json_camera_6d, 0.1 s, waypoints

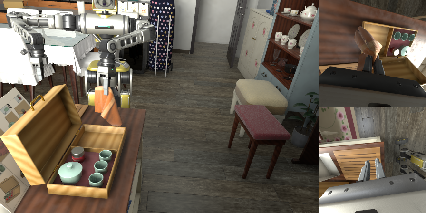R -665 -165 1337, -6 92 39, -8 -40 91, 16. L -247 -66 1108, -8 98 19, -12 18 -98, 6. Base. Camera 726, 6 -87 -48
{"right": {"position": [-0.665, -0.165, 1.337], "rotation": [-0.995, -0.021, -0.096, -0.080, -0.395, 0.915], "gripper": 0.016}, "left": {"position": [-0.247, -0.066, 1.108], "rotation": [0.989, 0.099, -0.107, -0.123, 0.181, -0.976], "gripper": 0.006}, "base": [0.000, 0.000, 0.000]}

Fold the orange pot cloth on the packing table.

{"right": {"position": [-0.665, -0.165, 1.338], "rotation": [-0.995, -0.024, -0.095, -0.078, -0.391, 0.917], "gripper": 0.016}, "left": {"position": [-0.241, -0.108, 1.118], "rotation": [0.956, 0.150, -0.252, -0.280, 0.211, -0.937], "gripper": 0.006}, "base": [0.000, 0.000, 0.000]}
